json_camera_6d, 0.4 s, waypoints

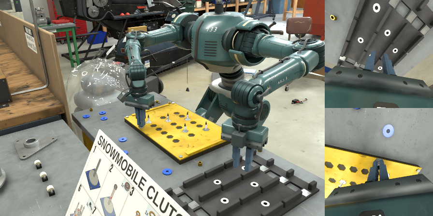R -85 57 1199, 4 91 40, -86 -17 47, 6. L 219 155 823, 5 92 40, 80 20 -57, 22. Base. Camera 585, -5 -91 -40
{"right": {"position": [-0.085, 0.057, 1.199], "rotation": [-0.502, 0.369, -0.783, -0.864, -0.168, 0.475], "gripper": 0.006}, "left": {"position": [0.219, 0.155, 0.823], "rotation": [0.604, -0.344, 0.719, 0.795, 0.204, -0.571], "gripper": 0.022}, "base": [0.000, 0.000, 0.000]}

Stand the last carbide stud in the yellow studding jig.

{"right": {"position": [-0.004, 0.065, 1.171], "rotation": [-0.501, 0.369, -0.782, -0.864, -0.160, 0.478], "gripper": 0.000}, "left": {"position": [0.219, 0.156, 0.823], "rotation": [0.604, -0.343, 0.719, 0.795, 0.205, -0.571], "gripper": 0.022}, "base": [0.000, 0.000, 0.000]}
